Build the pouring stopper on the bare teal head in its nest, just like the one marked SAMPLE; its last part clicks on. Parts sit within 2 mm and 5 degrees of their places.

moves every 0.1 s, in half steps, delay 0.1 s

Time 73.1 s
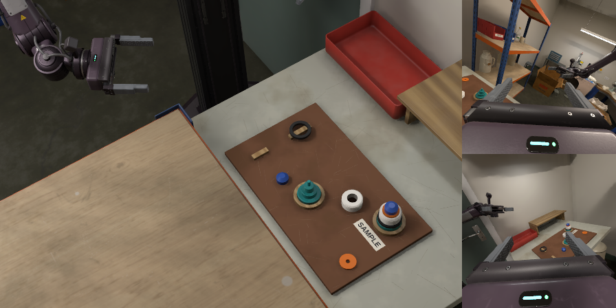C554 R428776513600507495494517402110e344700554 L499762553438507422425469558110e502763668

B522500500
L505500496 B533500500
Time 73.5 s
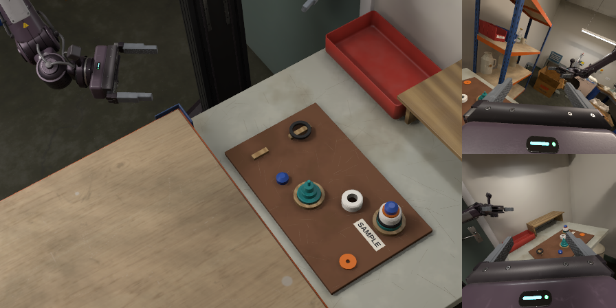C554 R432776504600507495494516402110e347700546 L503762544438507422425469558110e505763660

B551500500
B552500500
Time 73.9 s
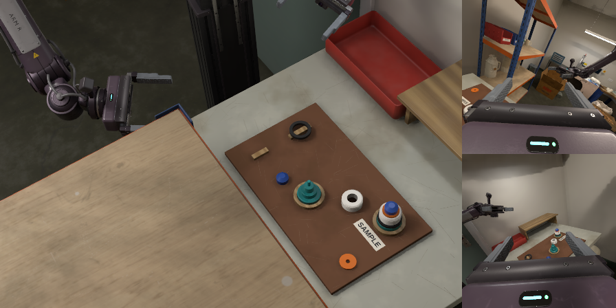C554 R441776481600507495494517402110e356700526 L512762522437507422425468558110e514763639

B541500500
B533500500
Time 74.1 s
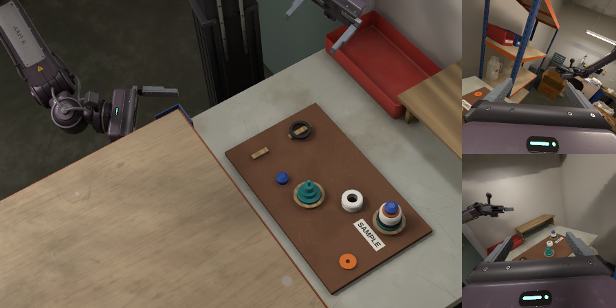C554 R445776470600507495494517402110e361700512 L516762510437507422425468558110e519763626

B523500500
B512500500
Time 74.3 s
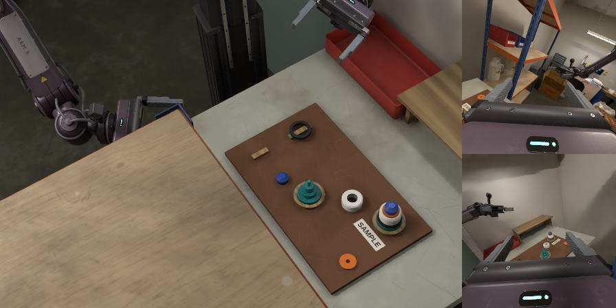C554 R447776466600507495494517402110e362700509 L518762506437507423425468558110e521763622

hold
hold
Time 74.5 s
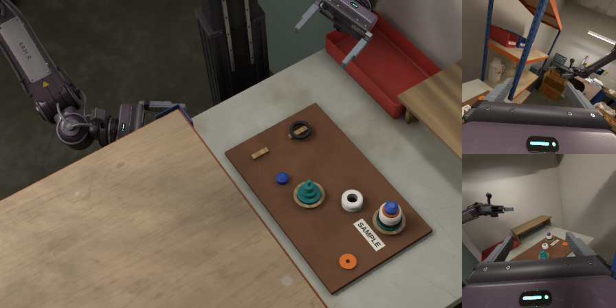C554 R448776464600507495494517402110e364700506 L519762504437507423425468558110e522762620

hold
hold
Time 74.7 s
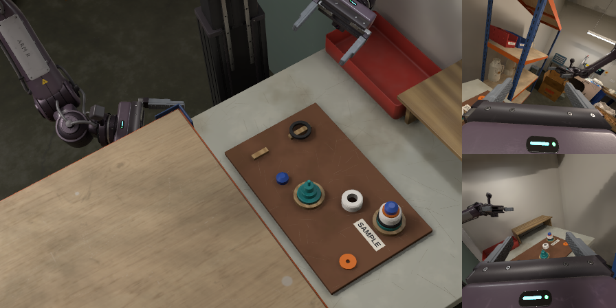C554 R447776466600507495494517402110e364700506 L518762506437507422425469558110e522763620

hold
hold
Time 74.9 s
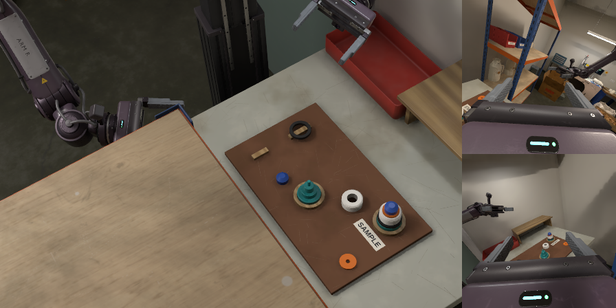C554 R447776465600507495494517402110e364700506 L518762505437507422425469558110e522763620

hold
hold
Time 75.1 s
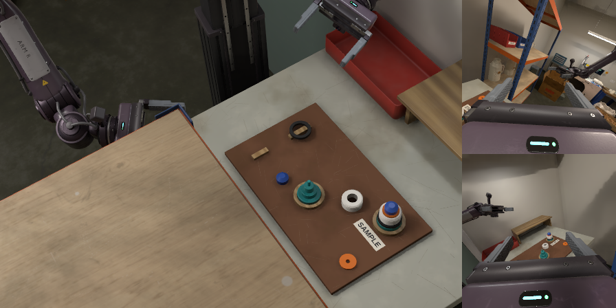C554 R448776464600507495494517402110e364700506 L519762504437507422425468558110e522763619

hold
hold
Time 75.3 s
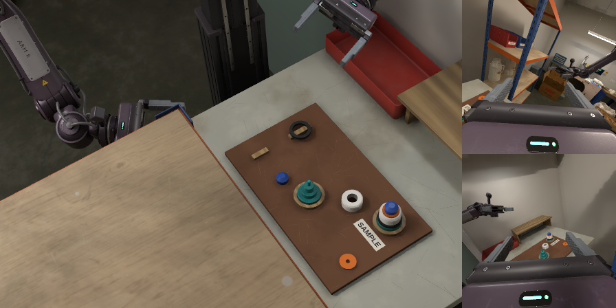C554 R448776465600507495494517402110e364700506 L519762505437507422425469558110e522763619

R514510512500500500467
R530526525501500503500
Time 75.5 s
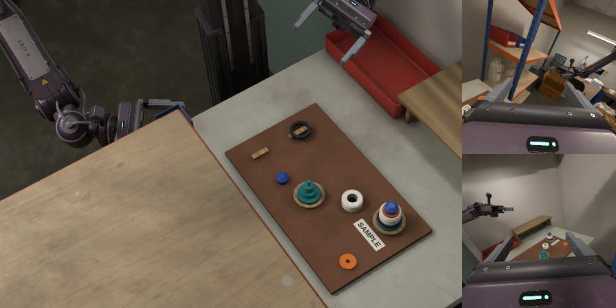C554 R449777466600507495494517402110e364701506 L519762505437507422425469558110e522763619

R545542539500502513500
R553554550499502524500
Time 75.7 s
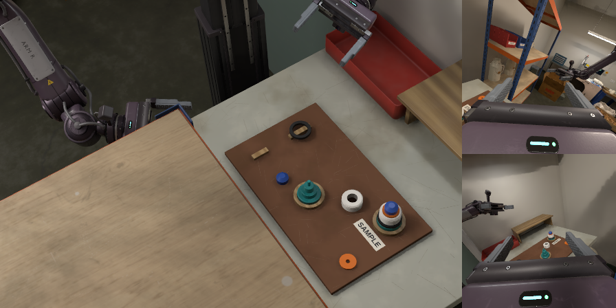C554 R452780468599509494493517402106e364702506 L519762505437507422425469558110e522763619

R560560558499502529500
R561560559500502530500
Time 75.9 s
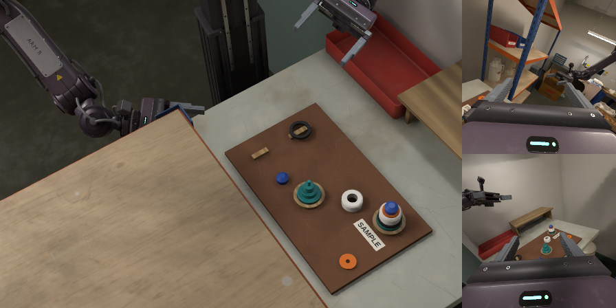C554 R458787474598518493491516402078e364703506 L519762505437507422425469558110e522763619

R561562559500502530500
R561562559499502531500
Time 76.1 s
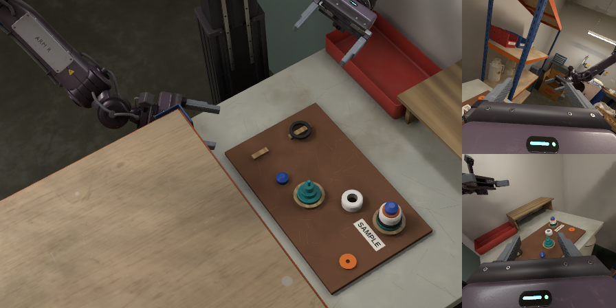C554 R465793480596529493488515402077e363705507 L519762505437507422425469558110e522763619

R561560561499502531500
R561560561499500531500
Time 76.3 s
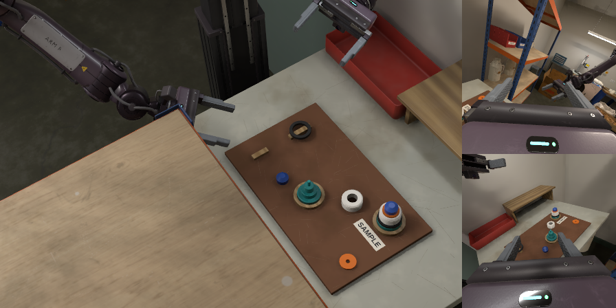C554 R472801487592539492486513402077e364710508 L519762505437507422425469558110e522763619

R559560560500502530500
R560560558500502530500
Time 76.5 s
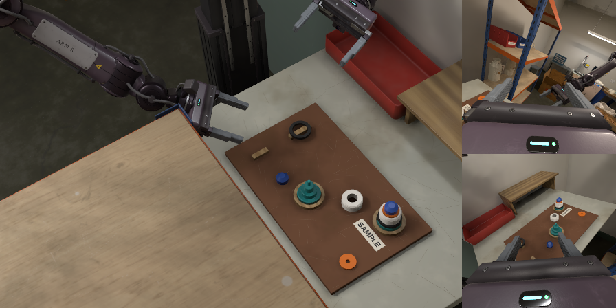C554 R480809495585552491483510402077e366722510 L519762505437507422425469558110e522763619

R560562558499502531500
R560562558499502531500
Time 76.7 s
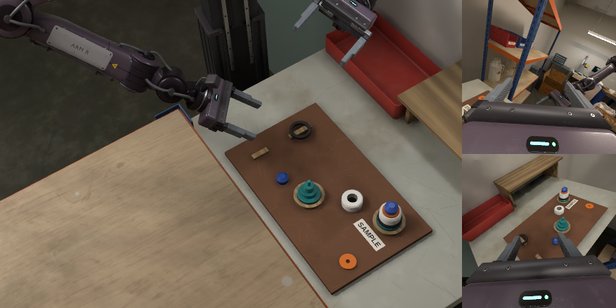C554 R487816501579561490482508402077e369732512 L519762505437507422425469558110e522763619

R558564557499502531500
R556564557500502530500
